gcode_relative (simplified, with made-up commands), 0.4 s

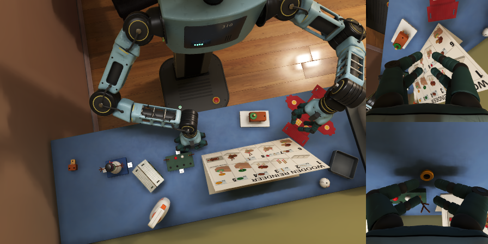R 443 -128 752, 35 0 -94, 0 100 0, 23, tips 19 -20 109, 19 20 109, -19 19 109, -19 -19 109. L 450 266 968, 16 -22 -96, 86 51 3, 17, tips 18 17 131, 19 -16 131, -19 -17 131, -19 16 131. Base. Camera 529 -186 1869, -18 4 -98, 19 98 0

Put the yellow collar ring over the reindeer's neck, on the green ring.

T1 G91 G1 X0.1 Y0.6 Z-7.1 A0.0 B0.0 C0.0 S23.4
T2 G91 G1 X0.0 Y0.0 Z0.0 A0.0 B0.0 C0.0 S16.8
